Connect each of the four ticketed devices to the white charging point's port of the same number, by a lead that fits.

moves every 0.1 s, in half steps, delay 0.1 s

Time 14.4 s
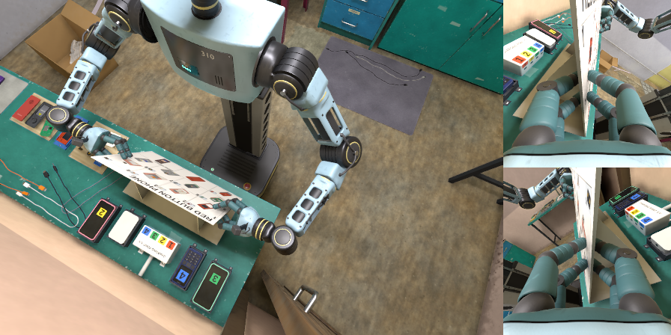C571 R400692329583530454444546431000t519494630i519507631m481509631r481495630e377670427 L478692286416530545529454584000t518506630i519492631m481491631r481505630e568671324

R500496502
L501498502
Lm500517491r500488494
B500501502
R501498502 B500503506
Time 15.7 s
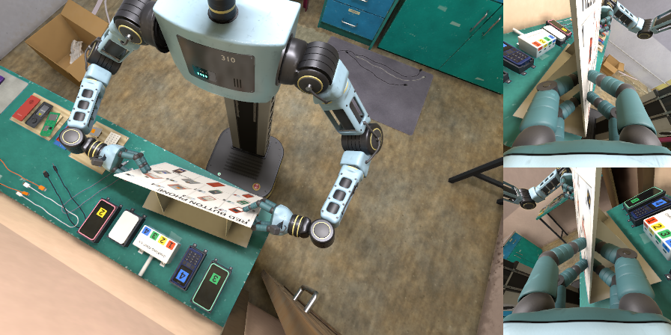C571 R420692315589530467456546423000t518494630i519507631m481509631r481495630e383670409 L504691284410530532516454587000t518506630i519492631m481492631r481505630e588671335

Lt500493497m500518490r500489494 B494527561
B493529566
Rm500483491 B493531570
B493533574
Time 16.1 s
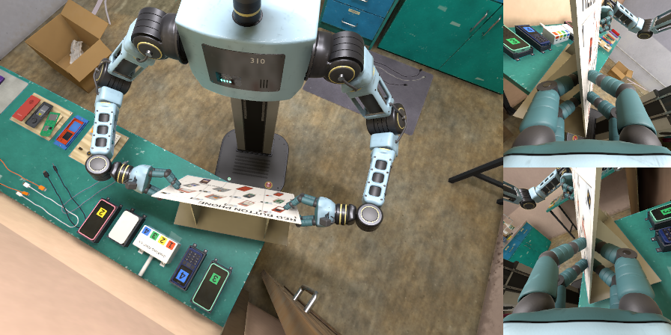C571 R448692301594530483470546417000t518494630i519508631m481509631r481495630e394670388 L536692286406530515500454589000t518506630i519493631m481492631r481506630e609671352

B493534577
L501498502502500500500 B492535580
B492536582
B491537583
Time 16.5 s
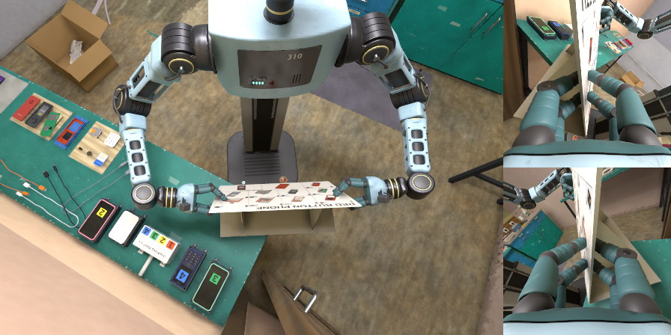C571 R485692292595530505490546412000t518494630i519508631m481509631r481495630e413670364 L574692298405530493480454586000t518507630i519493631m481492631r481506630e630671378

B491538584
B491538585
B492538586
B492537585
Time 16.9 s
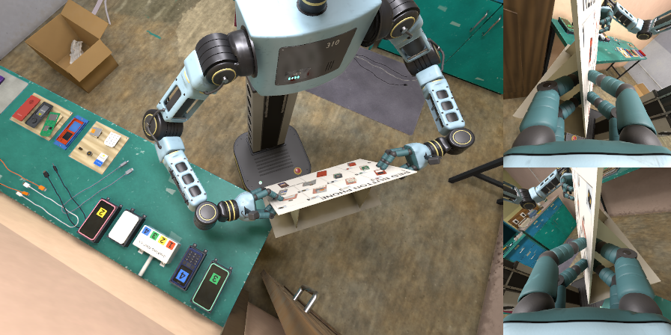C571 R528692293591530529513546412000t518494630i519508631m481509631r481495630e440670344 L612691321409530470459453578000t518507630i519493631m481492631r481506630e646671412

B491537583
B491536581
B492535580
B493534577
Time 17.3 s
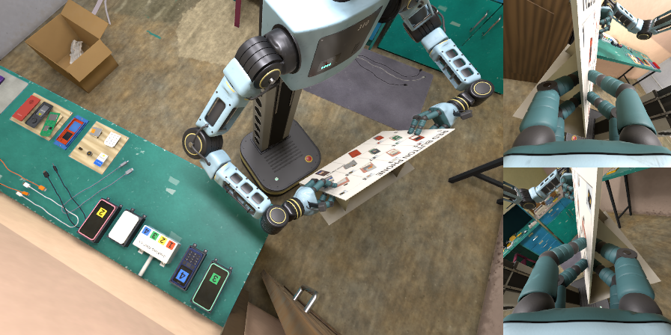C571 R568692303581530551534547418000t518494630i519508631m481509631r481495630e471670331 L643692352420530448441453565000t518507630i519493631m481492631r481506630e653671449

B493533573
B493531569
B494529566
B494527561
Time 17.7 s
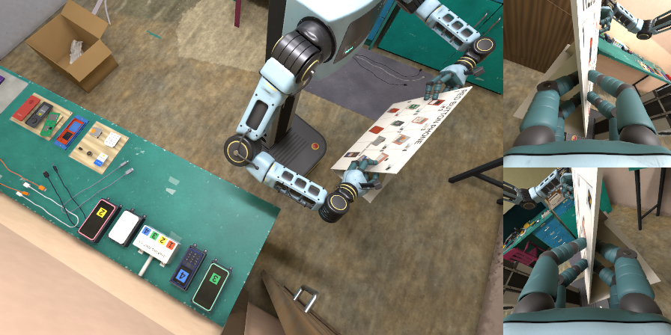C571 R601692321567530567551547428000t518494630i519508631m481509631r481495630e500670327 L664692385433529432428453551000t518507630i519493631m481492631r481506630e651671482

B495525556
Lm500518490r500489495 B496523550
B496520545
B496517539
